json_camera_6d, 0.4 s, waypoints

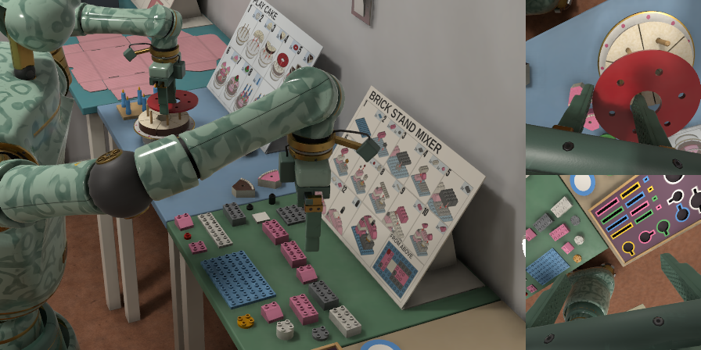R 68 69 1330, -1 86 51, 6 51 -86, 110. L -233 -173 2143, 0 86 51, 21 -49 84, 48. Base. Camera 1081, 1 -86 -51
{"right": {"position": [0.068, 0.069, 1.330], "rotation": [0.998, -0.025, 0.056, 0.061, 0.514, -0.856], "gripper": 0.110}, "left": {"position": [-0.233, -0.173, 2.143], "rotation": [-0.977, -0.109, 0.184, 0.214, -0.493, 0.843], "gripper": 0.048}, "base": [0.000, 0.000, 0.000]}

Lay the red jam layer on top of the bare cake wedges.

{"right": {"position": [0.068, 0.069, 1.330], "rotation": [0.998, -0.025, 0.056, 0.061, 0.513, -0.856], "gripper": 0.110}, "left": {"position": [-0.241, -0.174, 2.154], "rotation": [-0.979, -0.112, 0.173, 0.206, -0.493, 0.845], "gripper": 0.040}, "base": [0.000, 0.000, 0.000]}
